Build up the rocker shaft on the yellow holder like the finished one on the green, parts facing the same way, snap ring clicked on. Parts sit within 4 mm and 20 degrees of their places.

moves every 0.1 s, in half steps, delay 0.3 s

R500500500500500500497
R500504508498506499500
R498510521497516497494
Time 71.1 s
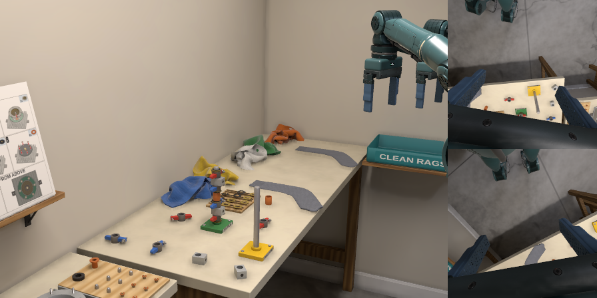C517 R652589651500600499428499430110e712546694 L601580600500600499429500430110e623546531

R497518540492528494500
R495526557487540491493
R494532568483550490500
R492536575483554490494e526528541
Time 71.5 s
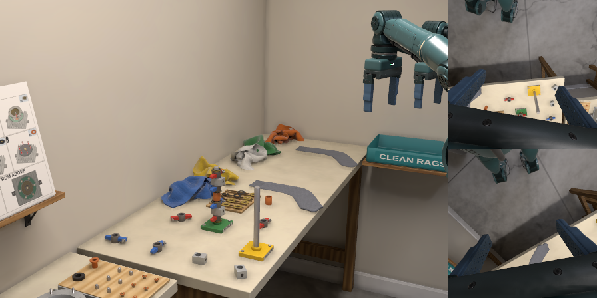C517 R651591655502600496421499439102e712548697 L601580600500600500429500430110e623546531

R493536577481556493500e530528539
R493536577480556495493e534532540
R493536579479556498500e536534540
R491536579479554500494
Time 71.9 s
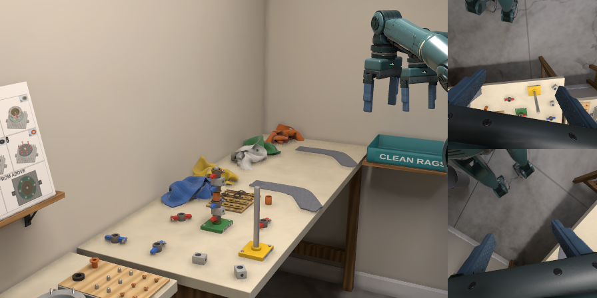C517 R650599670505598482404500473089e717554705 L601580600500600500429500430110e623546531

R491534577480556502500
R491534577480556503493
R493536579481556505500
R493536579481556507494
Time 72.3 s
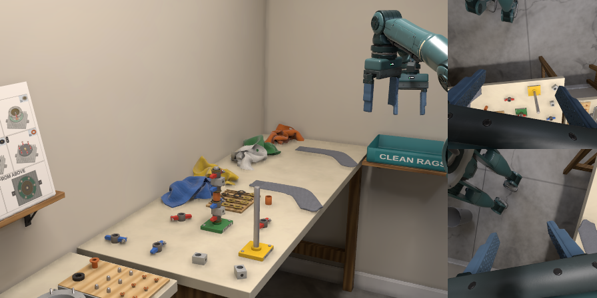C517 R648606687495594466401500514076e725562714 L601580600500600500429500430110e624546531

R491536579482556509500e549530519
R491536579484554511494
R491534579485554514500
R493536579485556514493
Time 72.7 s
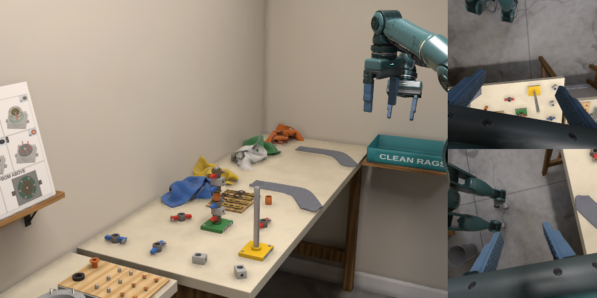C517 R647614703475588459415500553062e735570720 L601580600500600500429500430110e623546531

R494536581486556516500
R494538581488556518495
R492546583491556519500
R493560585493556519497e534526503
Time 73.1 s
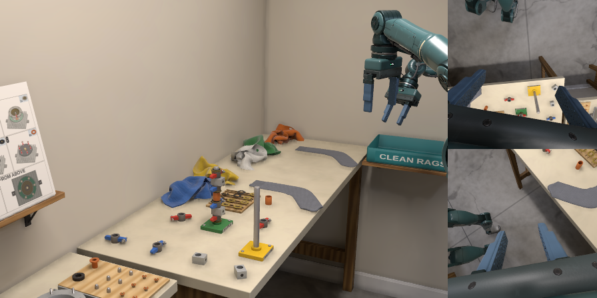C517 R645622720451580465443500582049e745577723 L601580600500600500429500430110e623546531

R492576583495552518500
R493590577499546517500
R494604568500538515500
R494610560499532513500
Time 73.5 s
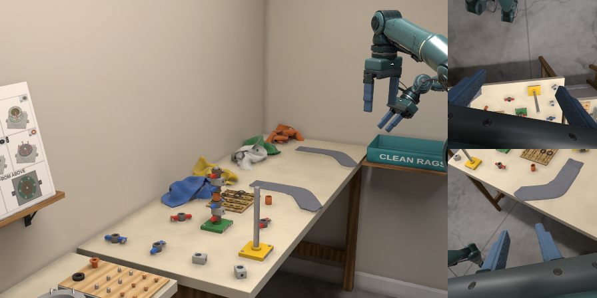C517 R644634738430570485479501598041e753584724 L601580600500600500429500430110e623546531

R495614555501528510500
R496614551501526510500
R496610547501524510500
R496602545503522510500
